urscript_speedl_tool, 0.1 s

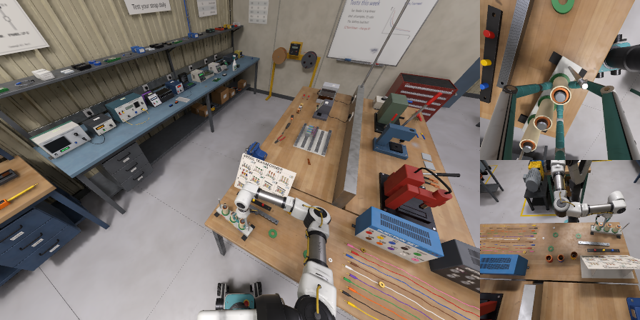R 15 1039 418, 0 100 0, -63 0 -78, 39, tips 0 -24 199, 23 14 199, -24 14 199. Base. Camera 1137, 0 73 68, 100 0 0

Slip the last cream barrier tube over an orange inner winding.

speedl(in_tool([0.000, 0.000, 0.000, 0.00, 0.00, 0.00]), a=5)
rq_move(188)
set_thumb([0.000, -0.014, 0.000])
set_index([0.013, 0.014, 0.000])
set_middle([-0.012, 0.014, 0.000])
set_base([0.000, 0.000, 0.00])
